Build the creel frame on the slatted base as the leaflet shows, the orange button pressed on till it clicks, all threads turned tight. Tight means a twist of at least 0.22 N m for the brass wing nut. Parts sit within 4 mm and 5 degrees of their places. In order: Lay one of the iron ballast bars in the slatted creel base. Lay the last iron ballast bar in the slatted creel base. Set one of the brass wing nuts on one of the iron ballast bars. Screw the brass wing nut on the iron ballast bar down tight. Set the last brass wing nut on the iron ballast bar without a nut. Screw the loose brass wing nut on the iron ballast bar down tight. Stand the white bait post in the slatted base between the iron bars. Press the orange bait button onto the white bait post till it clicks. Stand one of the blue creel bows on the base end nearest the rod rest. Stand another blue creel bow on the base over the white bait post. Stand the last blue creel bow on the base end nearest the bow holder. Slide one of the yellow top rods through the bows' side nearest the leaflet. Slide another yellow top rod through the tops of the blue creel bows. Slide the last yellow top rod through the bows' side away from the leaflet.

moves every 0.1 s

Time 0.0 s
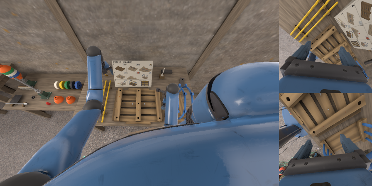C561 R553690331499600501538499592094e545652254 L436653372500600503579498561094e441621295 E478561

hold
E510501
E535503
E563506
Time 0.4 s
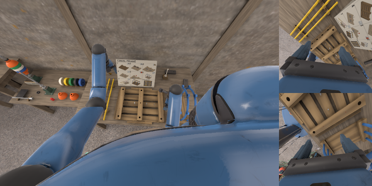C561 R560690327500600501546499589094e546652250 L447653377501600503584498554094e446621300 E483561

E579508
E573508
E548505
hold
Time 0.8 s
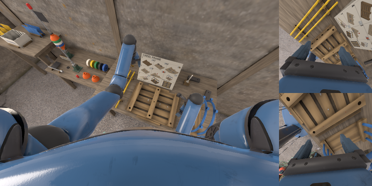C563 R584689307500600501569499573094e549651237 L490653387502600503596498528094e467621313 E499563

hold
hold
hold
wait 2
B500499501
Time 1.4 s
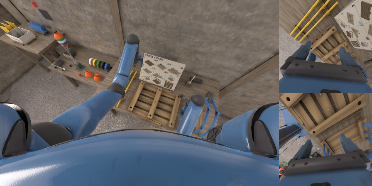C563 R585689305500600501570499571094e549651237 L492653387502600503596498526094e468621313 E500563

B500493508
B500483521
B500472535
B500463546
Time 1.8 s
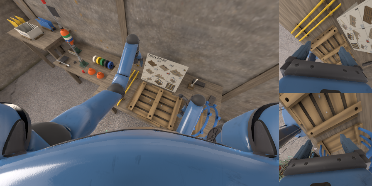C563 R586689305500600501570499571094e549651236 L493653387502600503596497527094e469621314 E500563

B500456554
B501452559
B501451560
B501454557
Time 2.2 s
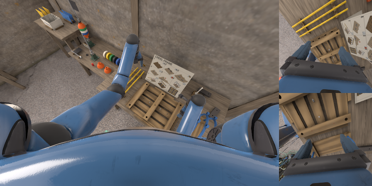C563 R585689306500600501570499571094e546651236 L492652387502600503596498526094e466621315 E500563

B501459551
B501467543
B500476532
B500486518
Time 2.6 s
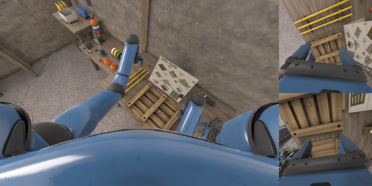C563 R585690305500600501570499571094e547651236 L492653387501600503596498526094e467621313 E500563

hold
hold
hold
hold
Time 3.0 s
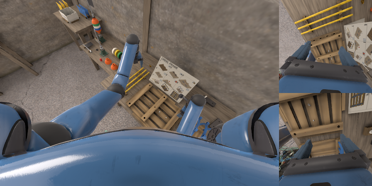C563 R585689305500600501570499571094e549651237 L492653387502600503596497526094e468621313 E500563

R501500500
hold
hold
hold
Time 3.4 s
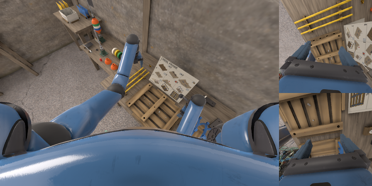C563 R585689305500600501570499571094e548651237 L492653387502600503596498526094e467621313 E500563

hold
hold
R515505505501512500477
R532511509501525501500
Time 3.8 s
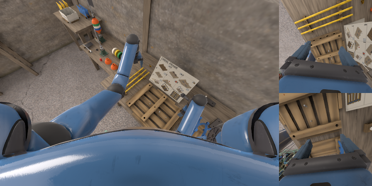C563 R590691307500600502579499562094e550652239 L492653387502600503596497527094e469621314 E500563

R544513510501533501500
R551514509502537501500
R554514505502538501500
R553513501502537501500
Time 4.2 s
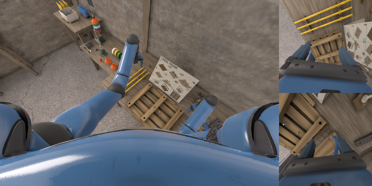C563 R612697310499600505599501510071e556652249 L492653387502600503596498526094e468621313 E500563

R553513497502535500500
R553514494502532499500
R552516493503529499500
R551518491503527498500
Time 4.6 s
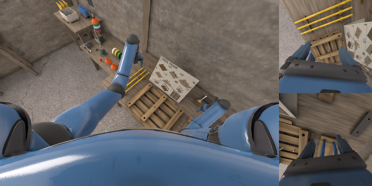C563 R635704307502600508593501463071e567651257 L492653387502600503596498527094e468621314 E500563

R551519489503525497500
R550521487504523497500
R548523485504521496500
R547525483504520495500
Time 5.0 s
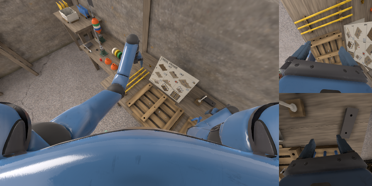C563 R655713302508599511577501437071e579648259 L492653387502600503596498526094e468621313 E500563

R546525479504520495500
R543524476504519494500
R535521478503516495500
R526516481502512496500
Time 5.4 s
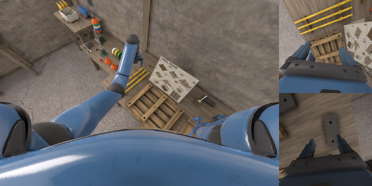C563 R675725291519597513554501416071e590644260 L492653387502600503596498527094e468621313 E500563

R516509487501508497500
R507503493501504498500
R502501498
hold
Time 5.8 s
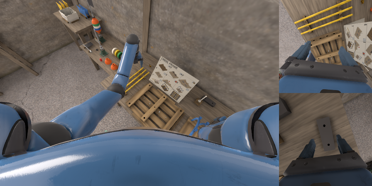C563 R678726289522597513550501413071e593643259 L492653387502600503596498526094e468621313 E500563

R500500500
hold
hold
R503509499500499500500
R505519500499497500500
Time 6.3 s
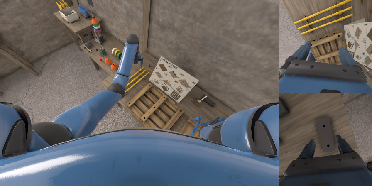C563 R679730289522597513551500414071e594642259 L492653387502600503596498526094e468621314 E500563

R505521500499497500500
R504520501500497500500
R503518501
R502515501500500499460
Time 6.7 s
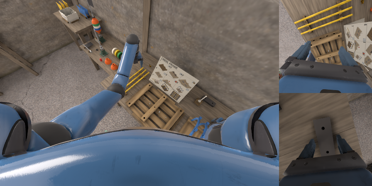C563 R680738289522597514554500416071e604636262 L492653387502600503596498526094e468621313 E500563

R501509500500500499460
R500503500500500500460
hold
hold
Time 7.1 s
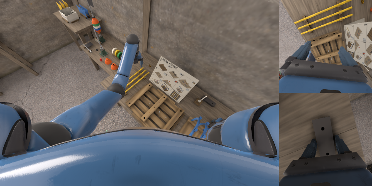C563 R681740289522597513554500416054e608633263 L492653387502600503596498526094e468621313 E500563

R500500500500500500460
R500500500500500500460
R500500500500500500490
R500500500500500500490
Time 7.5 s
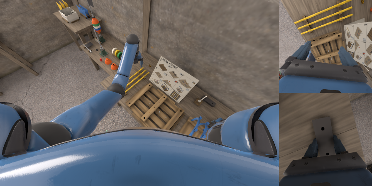C563 R681740289522597513554500416050e608633263 L492653387502600503596498526094e468621314 E500563

R500500500500500500490
hold
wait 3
R500494500
R500486500
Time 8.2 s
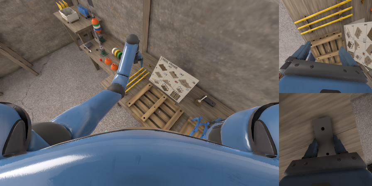C563 R679739289521597513554500416050e606634263 L492653387501600503596498527094e467621313 E500563

R501473503500499500500
R496466508501497499500
R481467520500491500500
R467475533499485502500
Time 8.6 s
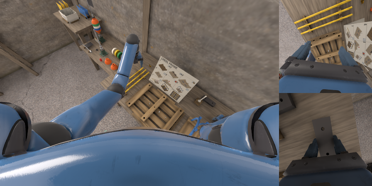C563 R674728295518597515562500421050e594642261 L492653387501600503596498526094e467621314 E500563

R460481539500482503500
R456484538500481503500
R453484535499480503500
R450483531499479503500
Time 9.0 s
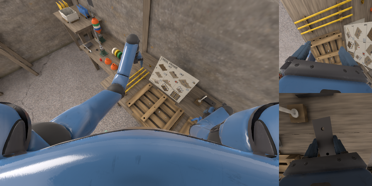C563 R654722311508598517582503443050e582646262 L492653387501600503596498527094e467621313 E500563

R448480527500479503500
R447479523500480503500
R446479520500480502500
R445481519500479502500
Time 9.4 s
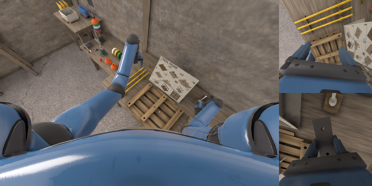C563 R631715321499599517596506471050e571650261 L492653387502600503596498527094e468621313 E500563

R446484519500480502500
R448487519500481502500
R449490520500482501500
R450493522501482500500
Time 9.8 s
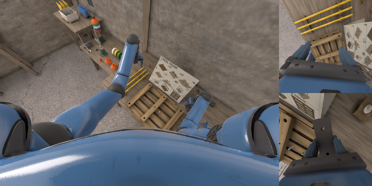C563 R608711330493599515600507500050e563651258 L492653387502600503596498526094e468621313 E500563

R449497523502483500500
R450500524502484500500
R449504525502485500500
R448507526503486499500
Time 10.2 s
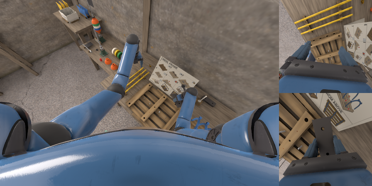C563 R586714341490598515597506523050e560651258 L492653387502600503596498527094e468621313 E500563

R446507523503486499500
R444507519503486500500
R443506516503487500500
R442506512503487500500
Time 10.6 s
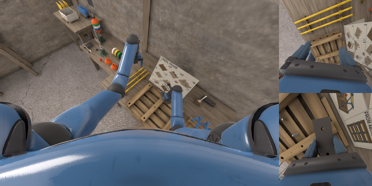C563 R561719349488598516590504543050e557651260 L492653387502600503596498526094e468621313 E500563

R442506508503486500500
R441506504503486500500
R441506500504486500500
R443505497504487501500
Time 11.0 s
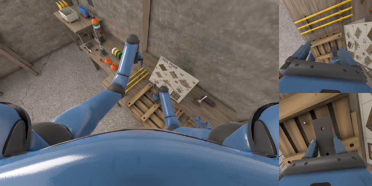C563 R536724350485597518579501561050e553651261 L492653387502600503596498526094e468621313 E500563

R451504494502489501500
R462502494502491501500
R476499496502495501500
R488498497501498501500
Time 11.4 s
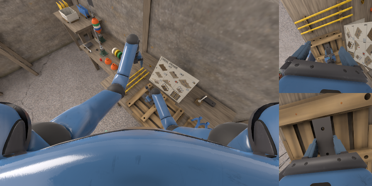C563 R522726348483597518572500569050e551651262 L492653387502600503596498527094e468621313 E500563

R495497499
R498496500501499500500
hold
hold
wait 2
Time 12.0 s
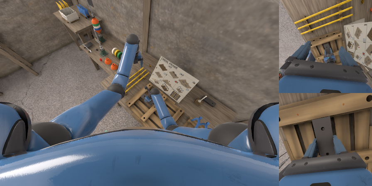C563 R521726348482597518571500570050e551651262 L492653387502600503596498527094e468621313 E500563

hold
hold
R500495499
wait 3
R500498497
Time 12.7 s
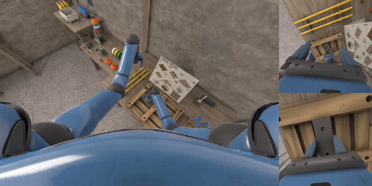C563 R520726348482597518571500570050e551651261 L492653387502600503596498527094e468621313 E500563

R501499496500500501500
R501503497
R500508499
R500510499
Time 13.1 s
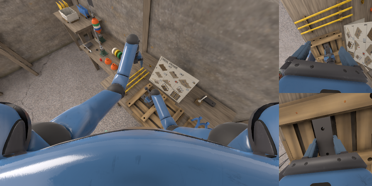C563 R521729347482597518571501570050e551651262 L492653387502600503596498527094e468621313 E500563

R500509499
R500503499
hold
hold
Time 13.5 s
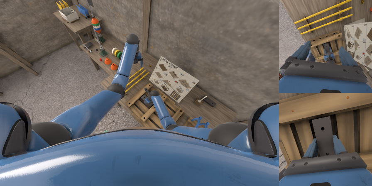C563 R521733347482597518571501570050e550651262 L492653387502600503596498527094e468621313 E500563

R500496499
R500498499
R500504500
R500513500500500500516
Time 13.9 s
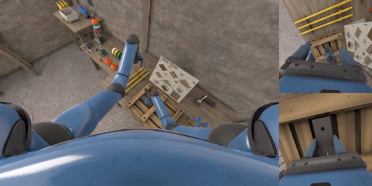C563 R521735347482597518571501570050e550651263 L492653387502600503596498527094e468621313 E500563

R500509499
R500499499
hold
hold
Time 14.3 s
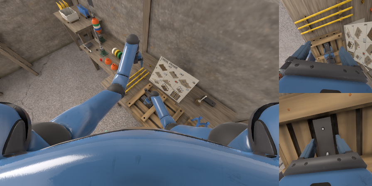C563 R521736347482597518571500570066e550650265 L492653387502600503596498526094e468621314 E500563

hold
hold
hold
hold
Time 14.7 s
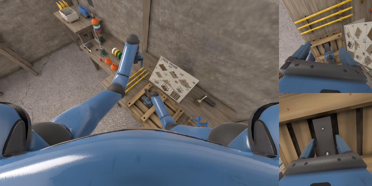C563 R521737347482597518571501570066e550650265 L492653387502600503596498526094e468621313 E500563

R501485498 L484499501502497499500
R505470498501498499505 L467499503504494499500
R519467502502492496500 L456500503505491499500
R534471507503485492500 L450499502505490499500
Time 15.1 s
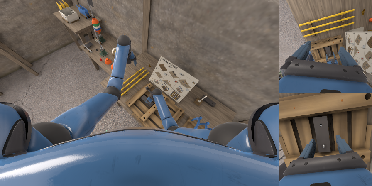C563 R527725348484597519565496576071e552651261 L477653388503600509593494536094e462625311 E500563

R547476510504479489500 L447499499505490499500
R556479509504476488500 L448498496506490499500
R560480505503475487500 L448498493506489500500
R560481500501475486500 L450497491506489500500
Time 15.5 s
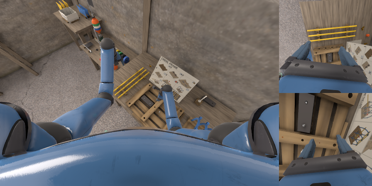C563 R548717350493598520536484592071e554651259 L457652387502598517587490548094e451631305 E500563

R560481496500475486500 L458497490505491500500
R559480492499475487500 L468498490503494500500
R559480488497476487500 L483499494502496501500
R558480485495476487500
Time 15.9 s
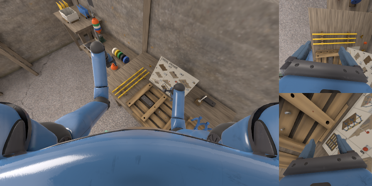C563 R577707346507598517491483598071e557652258 L442651383500597524581486557094e445635301 E500563

R557480480494476488500 L501499501
R555479477493477489500
R553480475491477490500
R552481476490477490500
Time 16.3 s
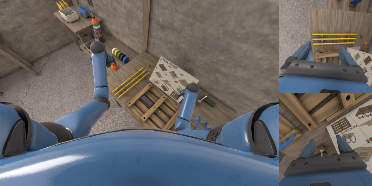C563 R601698336517598510455498589071e559652257 L442651383500597523581487557094e445635301 E500563

R551483479489477492500
R551485482488478493500
R553487485487478494500
R556489489486477495500
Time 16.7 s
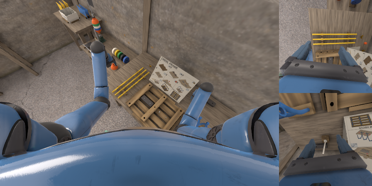C563 R624692328524597500428518567071e565650263 L442651383500597523581487557094e445635301 E500563

R558489493486478497500
R558487495485478498500
R559485495485478499500
R559484493485479500500
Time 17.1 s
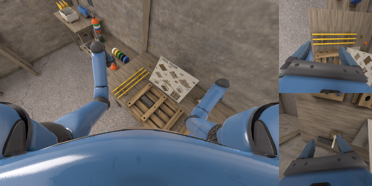C563 R650686325528595487411530534071e578645274 L442651383500597523581487557094e445635301 E500563

R558481490485479502500
R557478487485479503500
R554476483485480504500
R552474480485480505500
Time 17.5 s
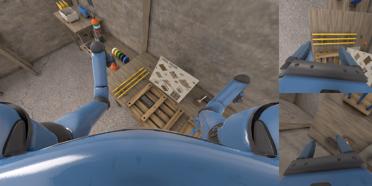C563 R674676319528592474404528497071e595635283 L442651383500597523581487557094e445635301 E500563

R550472477486481506500
R547471474486481507500
R544469470486481508500
R541469469487483509500
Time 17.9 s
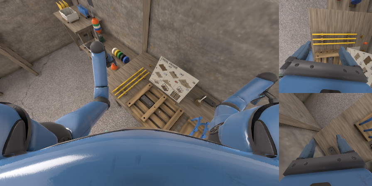C563 R695663306526589462407512465071e611621285 L442651383500597523581487557094e445635301 E500563

R532473472489486508500
R523478477491489506500
R512488488495494504500
R503496497
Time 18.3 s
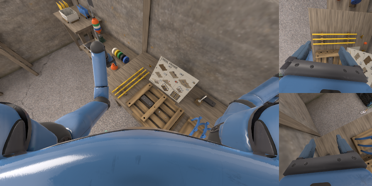C563 R704656299523587456412500452071e620611285 L442651383500597523581487557094e445635301 E500563

hold
hold
hold
hold
hold
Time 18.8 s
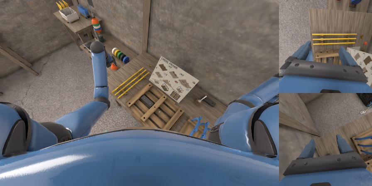C563 R704656299524587456412500452071e621611285 L442651383500597523581487557094e445635301 E500563

R500500500
R500500500
hold
hold
B500500505
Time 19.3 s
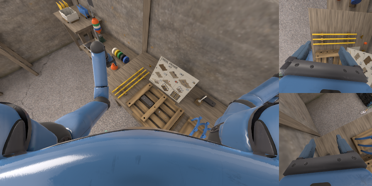C563 R704656299524587456412500452071e621611285 L442651383500597523581487557094e445635301 E500563

B500499518
B501498536
B501498550
B502498557
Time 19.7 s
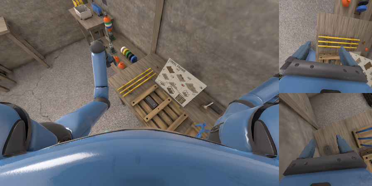C563 R704656299524587456412500452071e621611282 L442651383499597523581487557094e446635302 E500563

B502498557
B501498550
B500499537
B500499518
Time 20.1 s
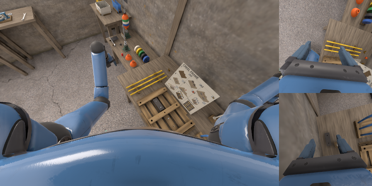C563 R704656298524586456412500452071e622611284 L442652383500597523581487557094e446635301 E500563

hold
hold
hold
hold
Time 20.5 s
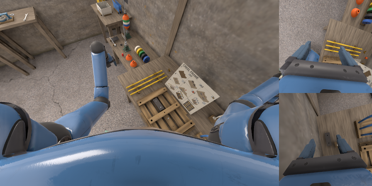C563 R704656299524587456412500452071e620611285 L442651383499597523581487557094e444635301 E500563

hold
hold
hold
hold
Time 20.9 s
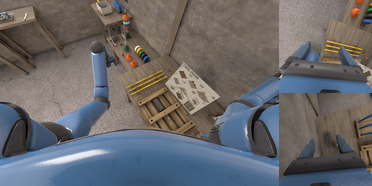C563 R704656299524587456412500452071e621611285 L442651383500597523581487557094e445635301 E500563

hold
hold
R500501500 L500502500
R499505500e500505500 L499505500e500505500
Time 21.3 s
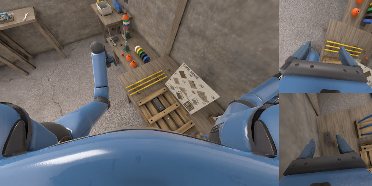C563 R704657299524587456412500452071e620611285 L442652383500597523581487557094e445635301 E500563

R499510500e500511500 L499510500e500511501
R500514500e500516500 L500514500e500516501
R501518500e500519500 L500518500e500519500
R500522500e500521500 L500522500e500521499
